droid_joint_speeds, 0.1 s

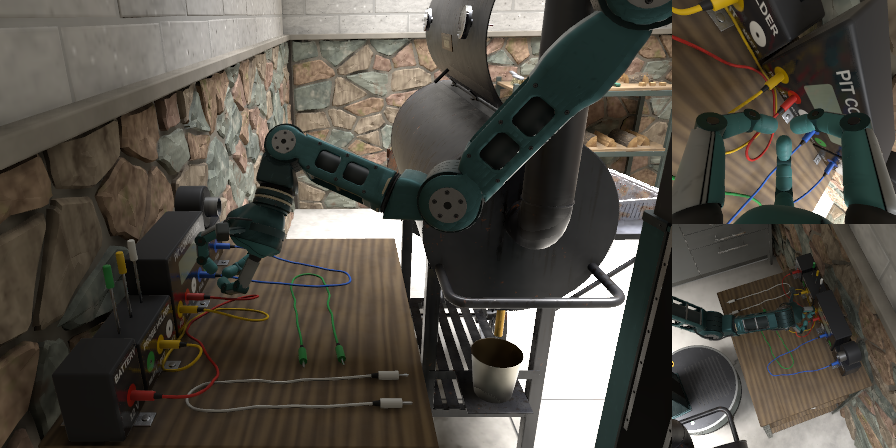R joints 24 30 80 35 -101 41, 623 -156 955, 62 -13 -77, 26 -90 35, 17, tips 0 -17 136, 14 8 136, -15 8 136. Torso joints 751. Base. Camera 493 626 1354, -8 -93 -37, -100 9 -2

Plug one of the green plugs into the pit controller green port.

[0.00, -0.01, -0.12, -0.01, 0.10, -0.07, 0.89, 0.000, 0.000, 0.000, 0.000, 0.000, 0.000, 0.000, 0.000, 0.000, 0.029, 0.000, 0.000, 0.00]
